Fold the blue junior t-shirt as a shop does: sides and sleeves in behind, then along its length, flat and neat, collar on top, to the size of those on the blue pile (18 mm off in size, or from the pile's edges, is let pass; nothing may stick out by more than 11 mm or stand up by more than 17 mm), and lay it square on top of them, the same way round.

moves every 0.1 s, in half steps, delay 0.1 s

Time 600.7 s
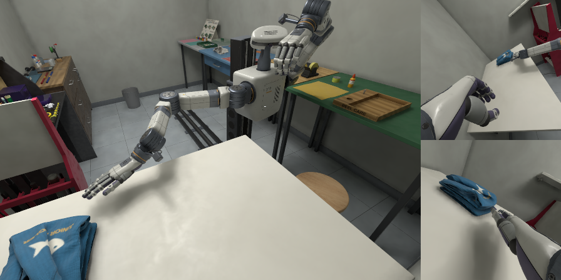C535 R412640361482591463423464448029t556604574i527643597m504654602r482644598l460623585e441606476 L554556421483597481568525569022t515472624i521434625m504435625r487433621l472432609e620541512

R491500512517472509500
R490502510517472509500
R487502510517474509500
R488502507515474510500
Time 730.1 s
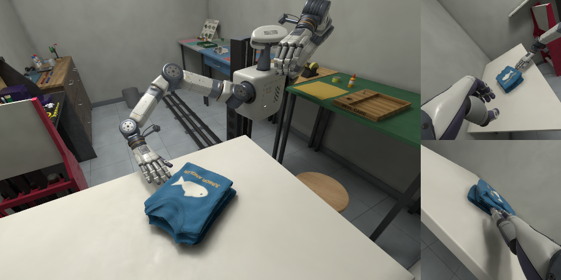C535 R439644386519593470561465429030t555604575i527644596m504653602r482645597l461621588e447576481 L554556421483597481568525569022t515472624i521434625m504435625r487433621l472432609e620541512

R507496496
R503498498
hold
hold
R497500502
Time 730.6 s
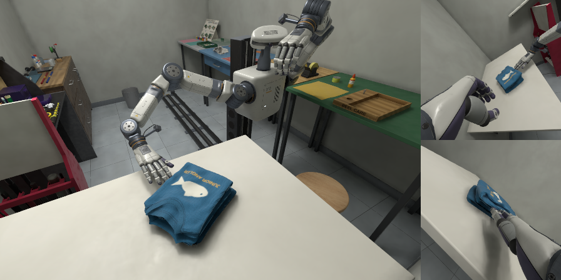C535 R439644386519593470561465429030t555604575i527644596m504653602r482645597l461621588e447576481 L554556421483597481568525569022t515472624i521434625m504435625r487433621l472432609e620541512

R491500505
R486502508500496500500
R482506508500492500500
R482512508500488500500
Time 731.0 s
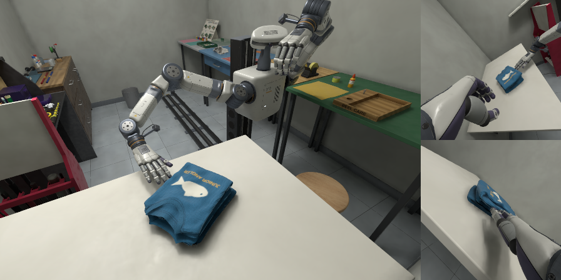C535 R438644387519593470562465430030t555604575i527644596m504653602r482645597l461621588e447576481 L554556421483597481568525569022t515472624i521434625m504435625r487433621l472432609e620541512

R485520506500486500500
R493522499500484500500
R500522496500484500500
hold
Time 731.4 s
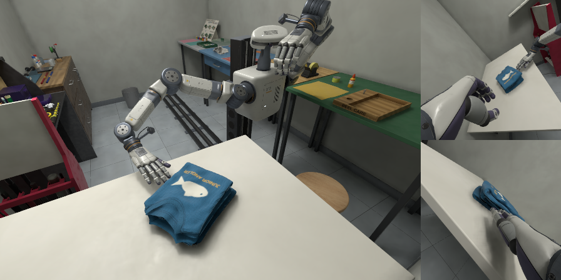C535 R436647387522593472569464437030t555604575i527644596m504653602r482645597l461621588e445581478 L554556421483597481568525569022t515472624i521434625m504435625r487433621l472432609e620541512

R501506497
hold
hold
hold
R505500497
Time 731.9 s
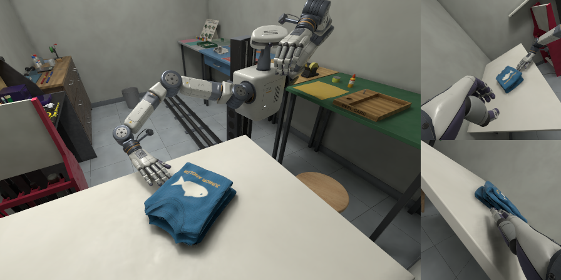C535 R436648387523593472570464439030t555604575i527644596m504653602r482645597l461621588e445583475 L554556421483597481568525569022t515472624i521434625m504435625r487433621l472432609e620541512

R510500494
R513500490
R513500490
R511500491
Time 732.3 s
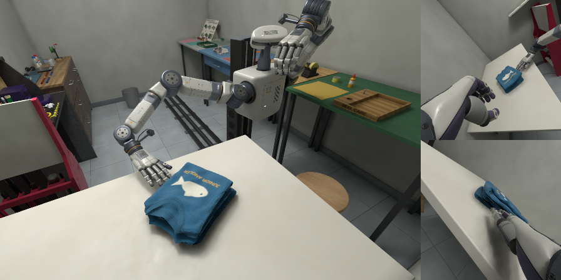C535 R437648386523593472570464438030t555604575i527644596m504653602r482645597l461621588e445582475 L554556421483597481568525569022t515472624i521434625m504435625r487433621l472432609e620541512

R510500494
R509500495m500499501
R507500496
R504500495m501499502
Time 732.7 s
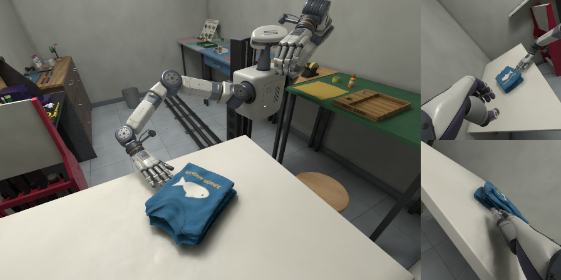C535 R439648385523593472570464438030t555604575i527644596m504653602r482645597l461621588e446582475 L554556421483597481568525569022t515472624i521434625m504435625r487433621l472432609e620541512

Rm501500500
R503502496m500500501
Rm500501499
hold
